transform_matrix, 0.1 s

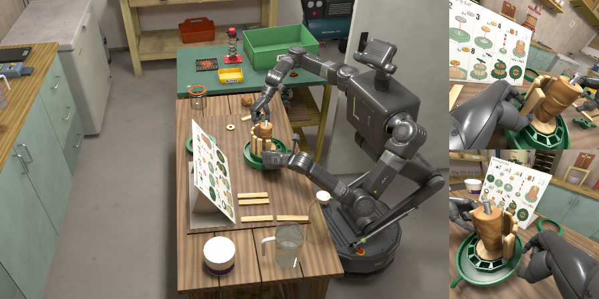R 486 -223 127, -2 42 -91, 100 6 1, 16, tips 15 25 125, 16 70 126, 6 43 74, -10 40 66, -21 39 60. L 528 -50 109, -20 -84 -51, -97 24 -1, 10, tips 16 -29 125, 15 -63 126, 7 -45 63, -10 -43 56, -22 -41 52. Base. Camera 1087 1158 1286, -22 -72 -66, -95 32 -4
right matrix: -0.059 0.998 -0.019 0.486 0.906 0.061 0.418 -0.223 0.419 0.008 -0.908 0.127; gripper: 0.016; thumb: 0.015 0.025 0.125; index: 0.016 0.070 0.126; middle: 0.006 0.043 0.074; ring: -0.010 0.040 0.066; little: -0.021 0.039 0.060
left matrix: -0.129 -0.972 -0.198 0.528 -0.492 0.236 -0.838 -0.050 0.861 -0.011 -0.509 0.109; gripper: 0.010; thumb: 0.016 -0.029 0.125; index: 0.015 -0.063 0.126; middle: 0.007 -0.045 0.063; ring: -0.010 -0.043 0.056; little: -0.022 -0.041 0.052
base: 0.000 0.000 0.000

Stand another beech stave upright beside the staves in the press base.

right thumb: 0.016 0.025 0.125; index: 0.015 0.070 0.126; little: -0.022 0.039 0.059
left matrix: -0.129 -0.972 -0.198 0.528 -0.493 0.236 -0.837 -0.050 0.860 -0.010 -0.509 0.109; gripper: 0.011; index: 0.015 -0.064 0.126; middle: 0.007 -0.045 0.064; ring: -0.010 -0.043 0.057
